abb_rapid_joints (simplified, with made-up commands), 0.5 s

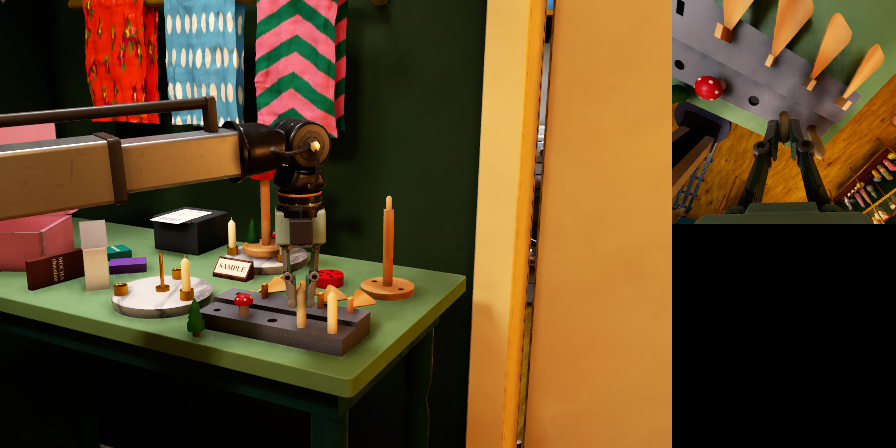R joints 30 93 138 138 0 -93 -63, 684 -371 75, 0 0 -100, 54 -84 0, 13. Torso joints 623. Base. Camera -168 -880 426, 86 45 -24, 47 -88 0
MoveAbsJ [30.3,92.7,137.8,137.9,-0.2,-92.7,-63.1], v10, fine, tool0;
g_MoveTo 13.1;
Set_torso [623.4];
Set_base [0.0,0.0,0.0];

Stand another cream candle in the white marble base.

MoveAbsJ [28.9,96.0,137.8,137.8,-0.2,-96.0,-63.2], v80, fine, tool0;
g_MoveTo 8.3;
Set_base [-0.2,0.0,0.0];
